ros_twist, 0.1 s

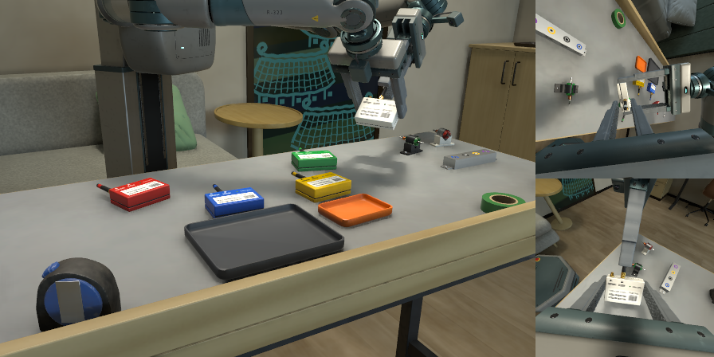R 761 -255 912, 6 65 -76, 99 -11 -1, 79. L 761 -211 948, -11 -75 -65, -7 -65 76, 28. Camera 992 -1201 1095, -43 84 -34, 89 46 0

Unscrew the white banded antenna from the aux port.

right_twist: {linear: {x: 0.000, y: 0.000, z: 0.000}, angular: {x: 0.00, y: 0.00, z: 0.00}}
right_gripper: {position: 0.065}
left_twist: {linear: {x: -0.005, y: -0.012, z: -0.008}, angular: {x: 0.00, y: 0.00, z: 0.00}}
left_gripper: {position: 0.028}
